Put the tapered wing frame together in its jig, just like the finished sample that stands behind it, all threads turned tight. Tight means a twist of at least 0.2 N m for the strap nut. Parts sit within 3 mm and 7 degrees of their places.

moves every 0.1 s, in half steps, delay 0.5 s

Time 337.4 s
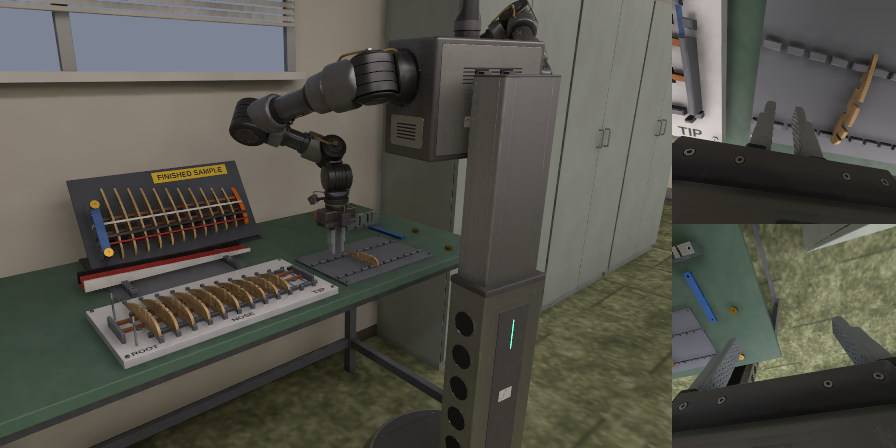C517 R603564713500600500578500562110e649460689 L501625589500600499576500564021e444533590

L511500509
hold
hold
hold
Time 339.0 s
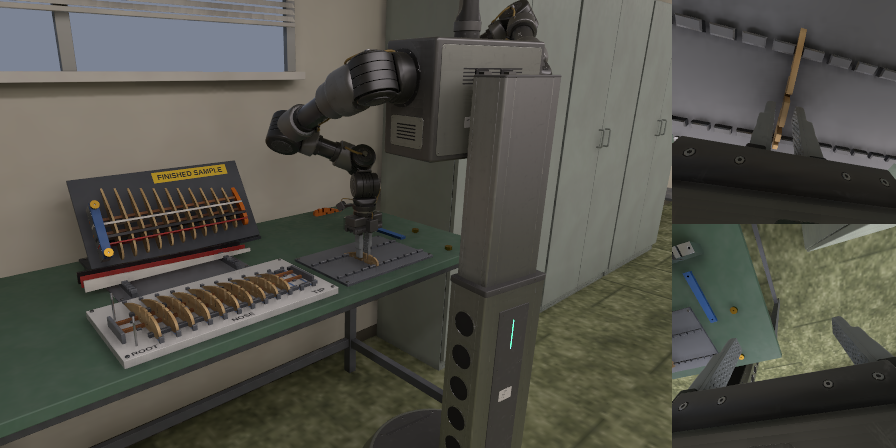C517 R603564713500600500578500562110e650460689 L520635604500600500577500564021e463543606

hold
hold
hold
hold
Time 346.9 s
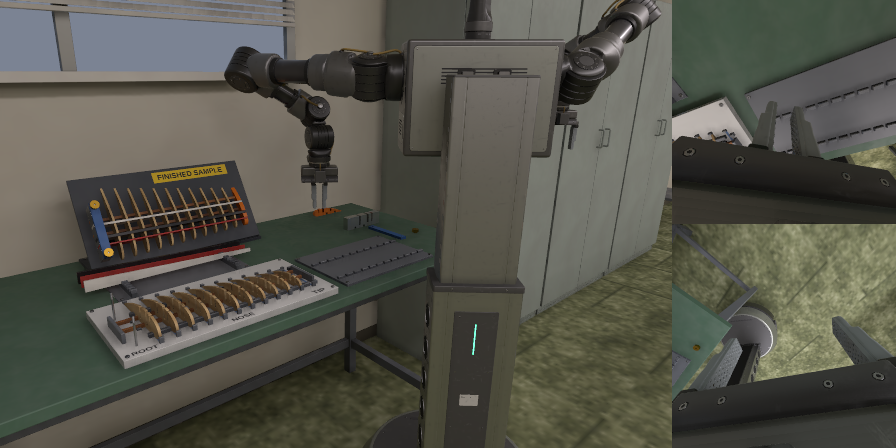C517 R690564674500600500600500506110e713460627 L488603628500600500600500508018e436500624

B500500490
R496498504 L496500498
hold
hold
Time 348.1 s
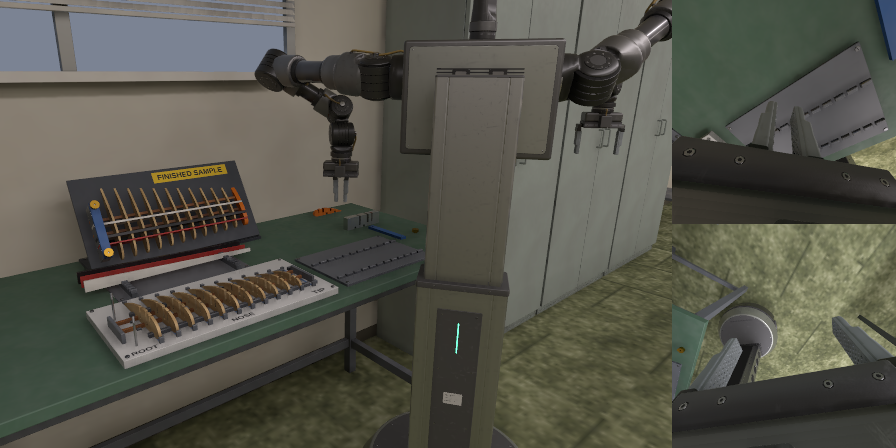C517 R710564651500600500599500486110e724460600 L504602645500600500599500488018e452500652

R500542500e500542500 L500542500e500542500
R500554500e502550502 L500554500e500550500
R500554500e502550502 L500554500e500552502
R500548500e500546502 L500548500e500546500
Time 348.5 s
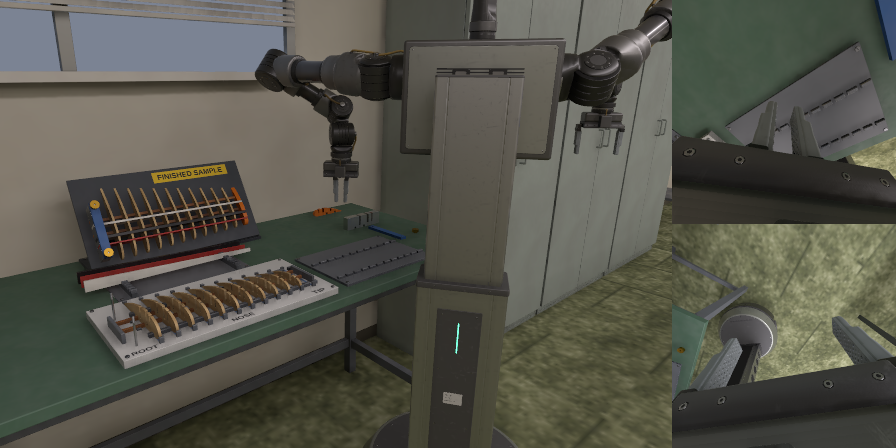C517 R710564651500600500599500486110e724460600 L504603645500600500599500488018e452500652

R500544500e500544500 L500544500e500544500
R500542500e500544500 L500542498e500544500
R500544500e500544500 L500542498e500544500
R500544500e500544500 L500544500e500544500
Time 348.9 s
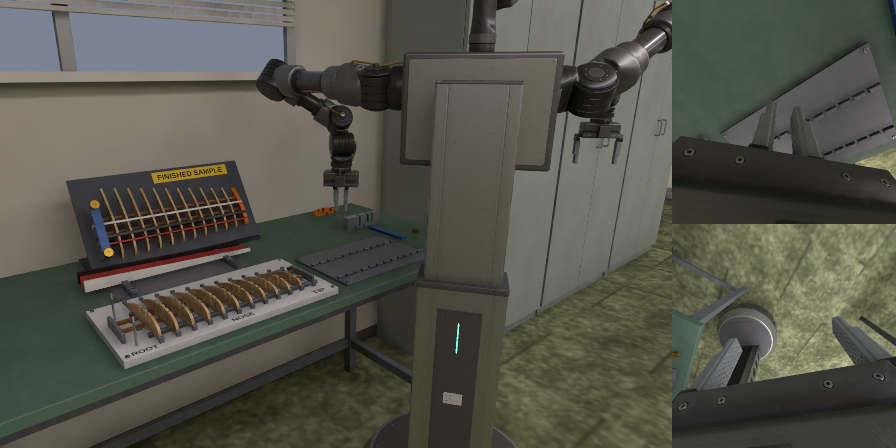C517 R710574651500600500599500486110e724468600 L504612645500600500599500488018e452507652

R500542500e500544498 L500544500e500544500
R500538500e500542496 L500538500e498542498
R500528498e498534496 L500528498e496534496
R500514498e498518496
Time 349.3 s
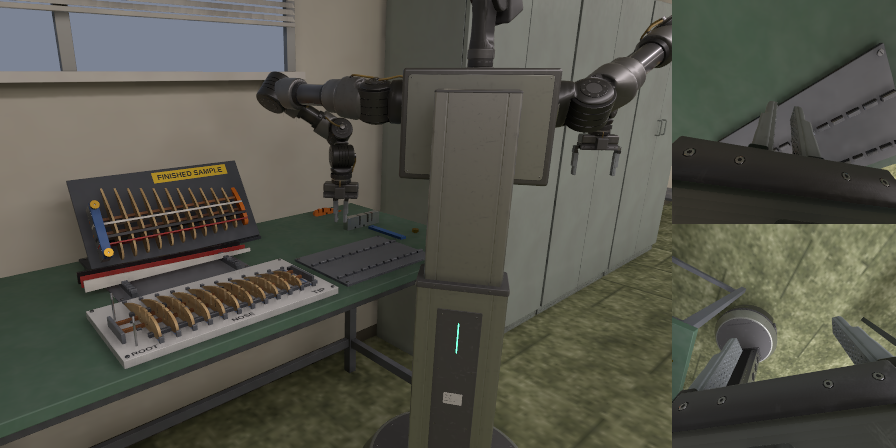C517 R710582651500600500599500486110e724477601 L504621645500600500599500488018e452517652

L500504500
hold
hold
hold
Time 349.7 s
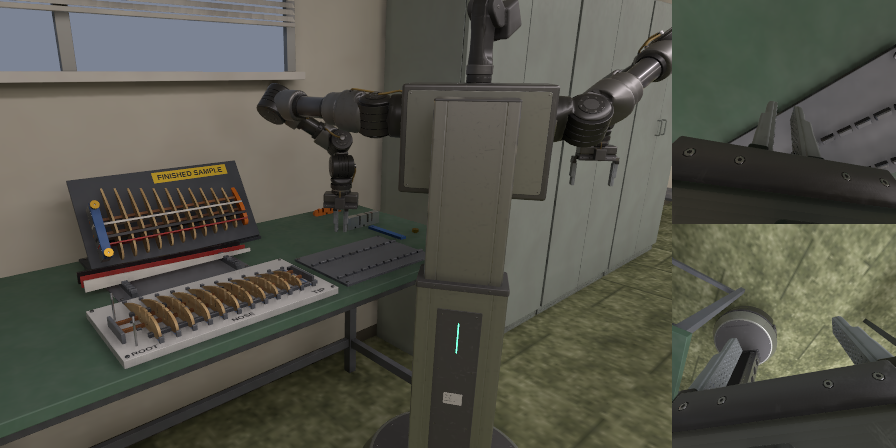C517 R710591651500600500599500486110e724486601 L504629645500600500599500488018e452525652

hold
L498498516500504500516
L494496538500508500500e489504487
L491492571500514500500e486510482
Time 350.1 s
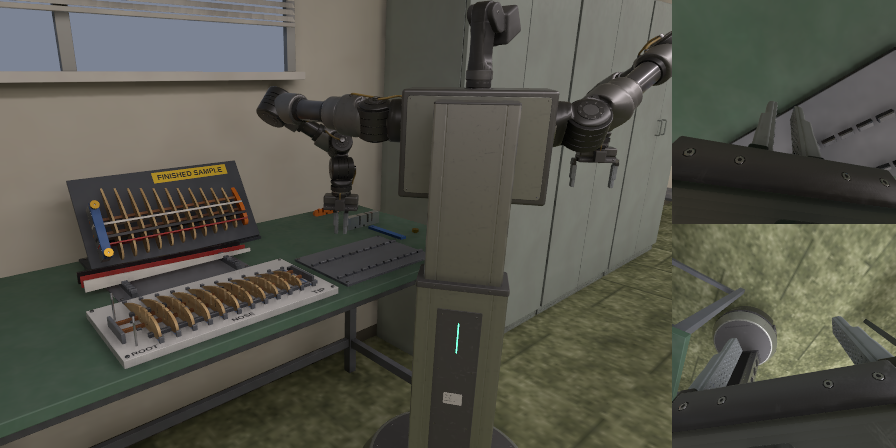C517 R710592651500600500599500486110e724488600 L504630645500600500599500488018e452528652

L486490597500520500500e487518487
L485488613500524500500e496516498
L484488619500526500500
L484488619500526500500
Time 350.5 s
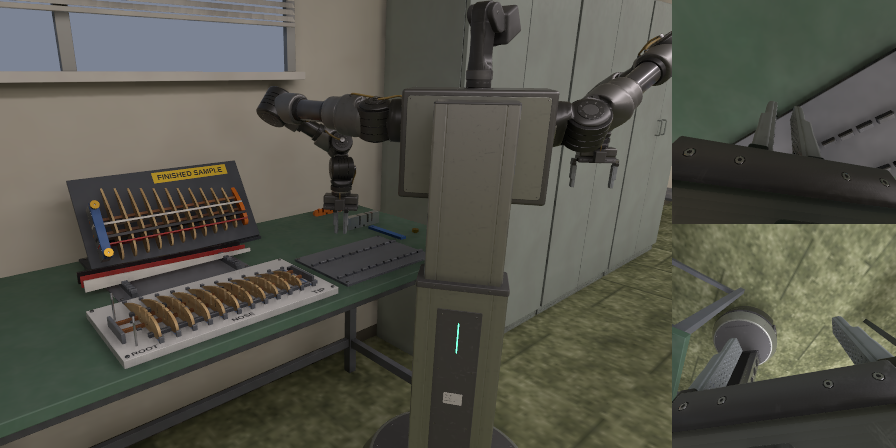C517 R710592651500600500599500486110e724488600 L504630647500600500599500487019e452527652

L486486619500526500500
L486490619500526500500
L486492621502526500500
L484498619502526500500e553490552
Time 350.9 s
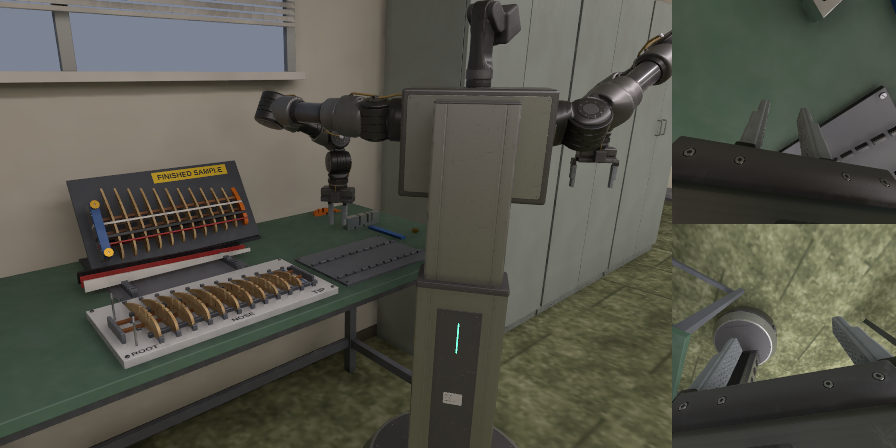C517 R710592651500600500599500486110e724487600 L501628666500600500596500473034e450530649

L484500619502526500500e559490554
L484500619502526500500e567492557
L484500621502526502500e576502560
L486502621502526502500e584520561
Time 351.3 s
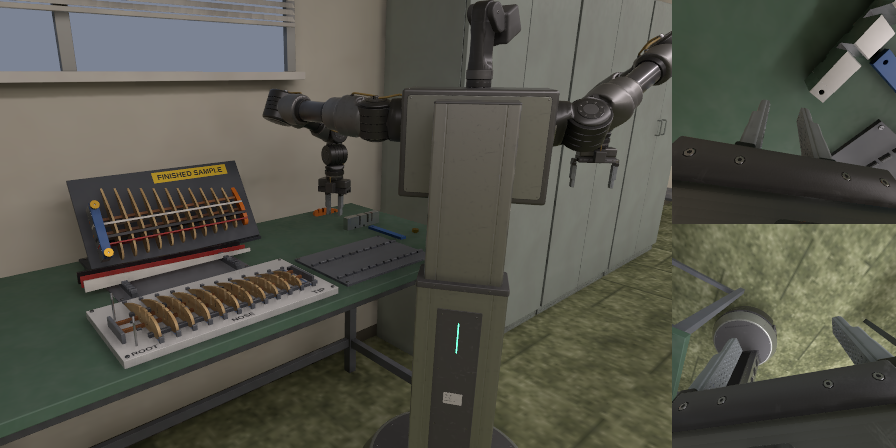C517 R710592651500600500599500486110e724488600 L498626690501600499590499456034e455528656

L484506615500526500500
L486504601500522500500
L487502585502518500500
L492502559502512502500e589538537
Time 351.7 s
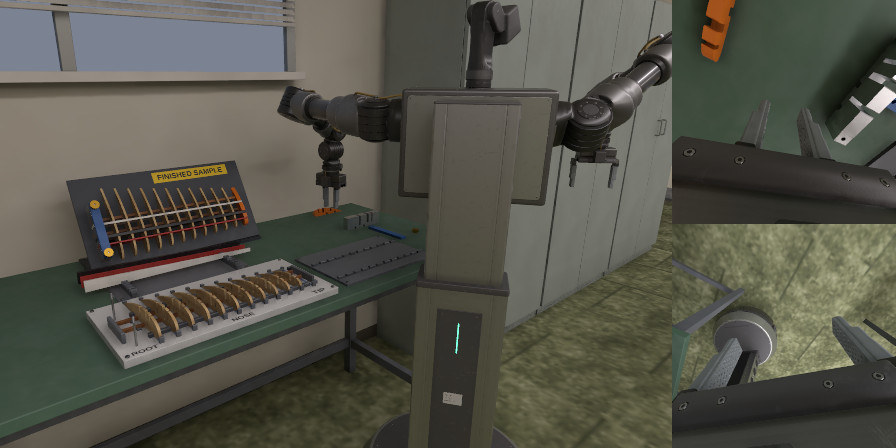C517 R710592651500600500599500486110e724488600 L495625714501600499580499440034e466527666

L496500538502508502500e566532523
Le533520509
L497500506
hold
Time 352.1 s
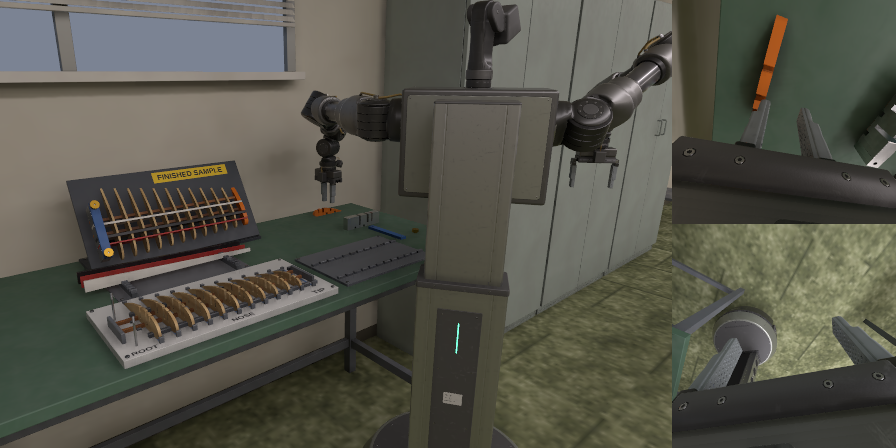C517 R710592651500600500599500486110e724488600 L492626736501600499569499428034e485531678

hold
hold
L492510495500504500500
L485522490
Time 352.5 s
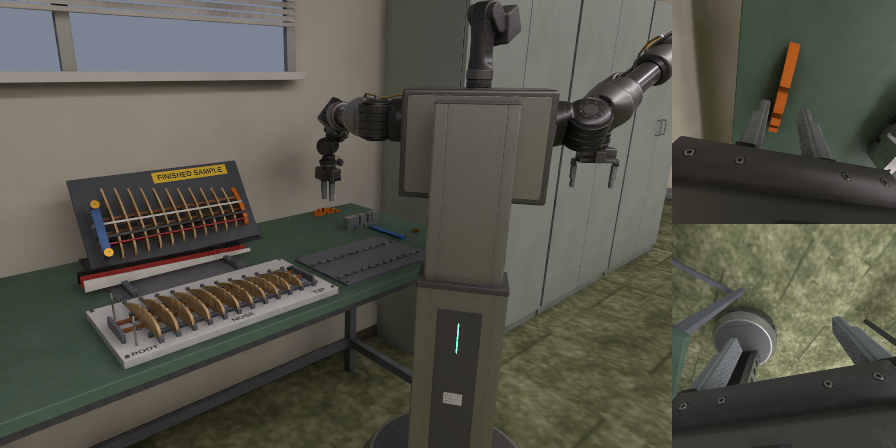C517 R710592651500600500599500486110e724488600 L491626743500600500565500424034e499537683

L485536490500504500500
R498498500 L490542495
L496538498500502500500
L500526500
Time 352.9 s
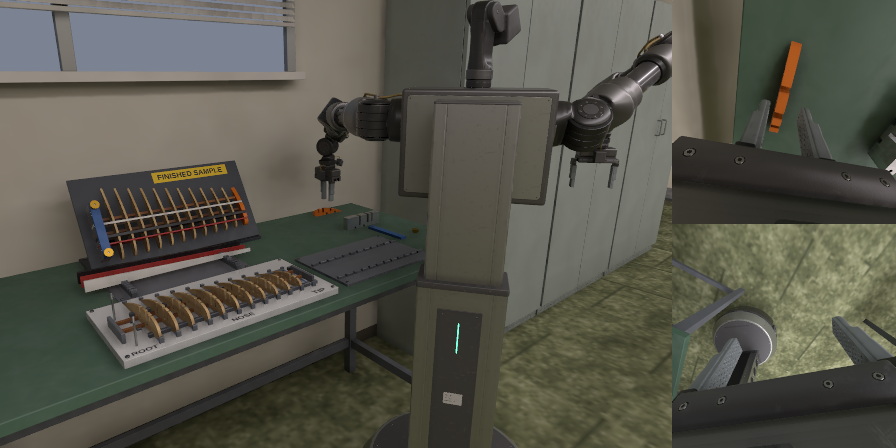C517 R710592651500600500599500486110e724488600 L491626743500600500565500424034e499537683

L500512500
hold
hold
L500500500500500500466
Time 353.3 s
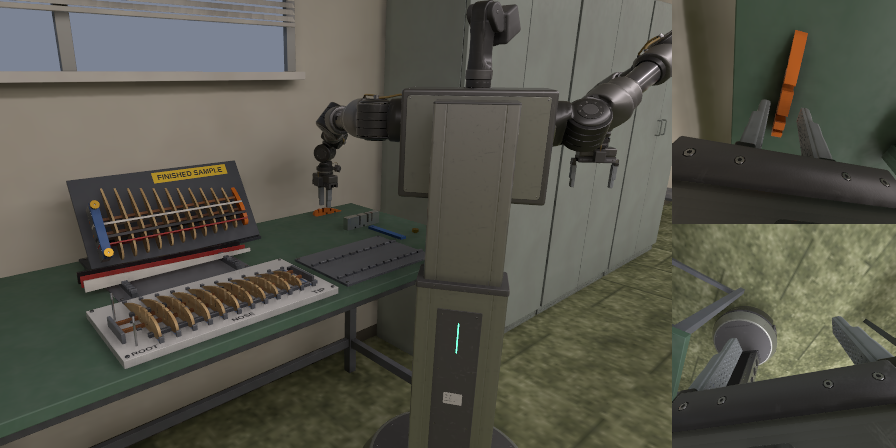C517 R710592651500600500599500486110e724488600 L488633741500600500563500423034e498541683

L500500500
hold
hold
hold
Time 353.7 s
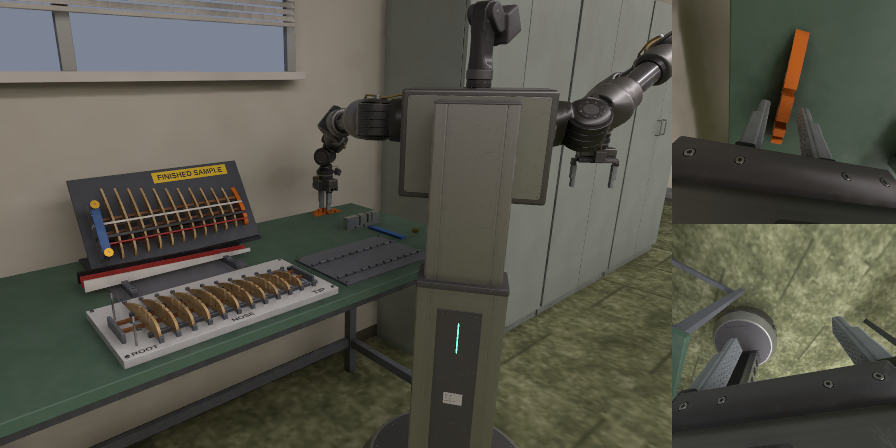C517 R710592651500600500599500486110e724488600 L488636741500600500563500422034e499544683

hold
L500500500
hold
hold
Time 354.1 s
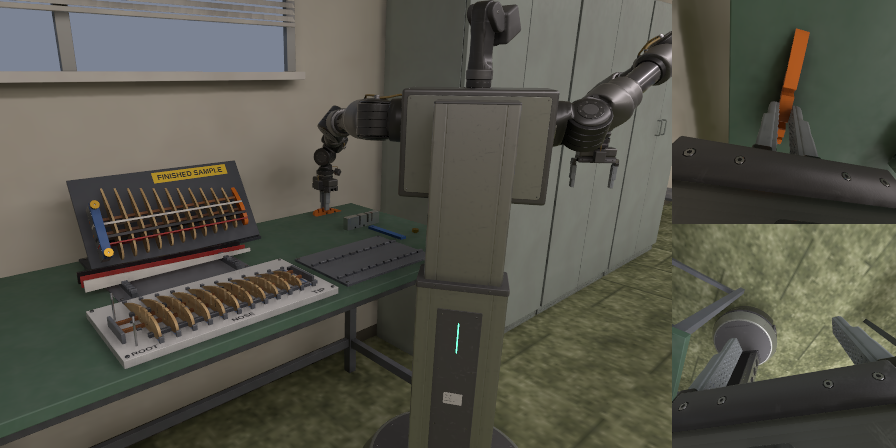C517 R710592651500600500599500486110e724488600 L488636741500600500563500422014e499544683

L500488500
L500476496
L508464483
L520460462
L533460437
L543462418
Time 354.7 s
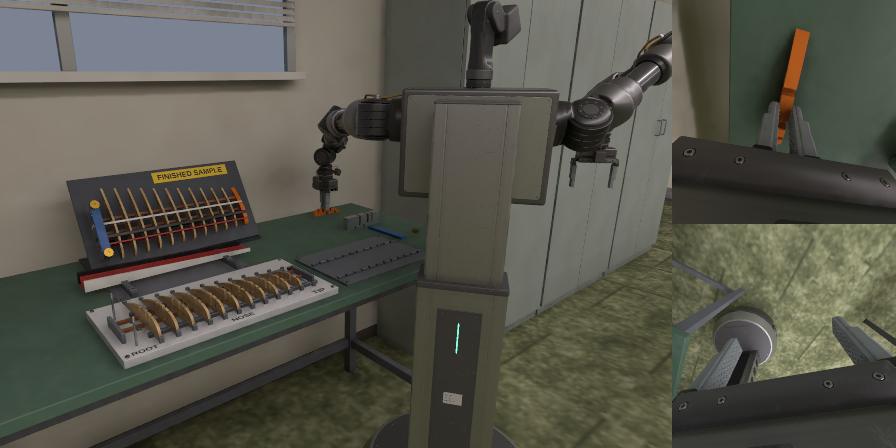C517 R710592651500600500599500486110e724488600 L488636741500600500563500422013e500544683

L548464406
L550466405
L550470407
L547470410
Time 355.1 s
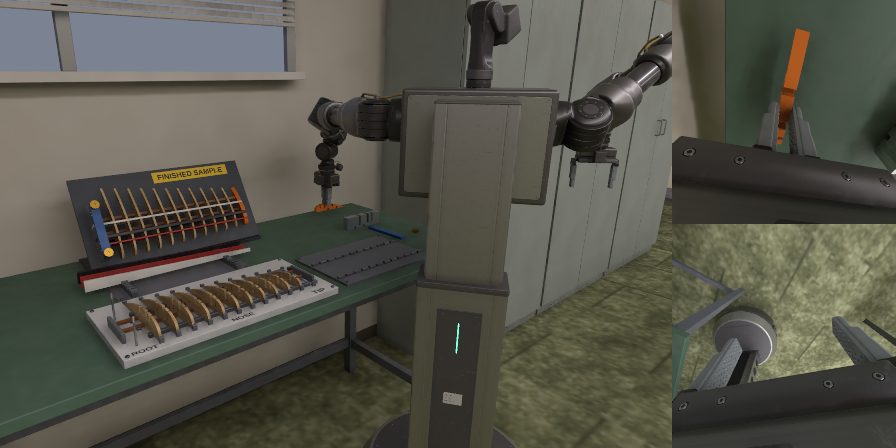C517 R710592651500600500599500486110e724488600 L491629737499600500563500423013e491537680

L540474422498500500500
L535480435e483484486
L525488454e493484493
L515492471e494486495
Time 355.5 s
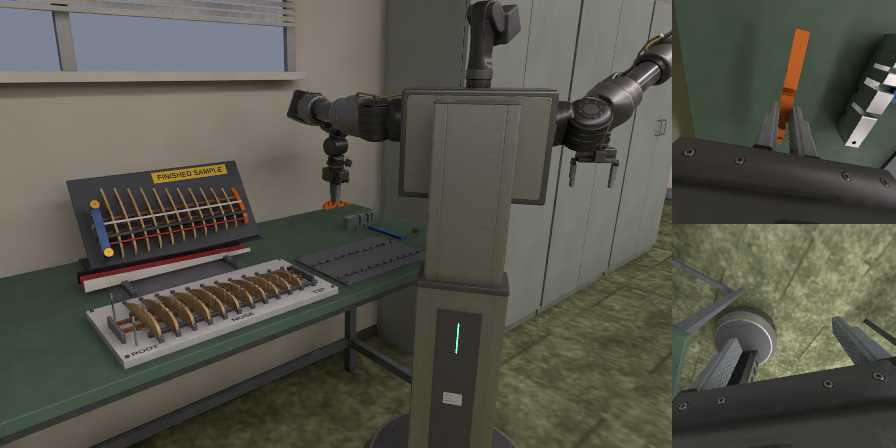C517 R710592651500600500599500486110e724488600 L500622719500600501563501423013e473530671

L505496486e498494498
hold
hold
hold
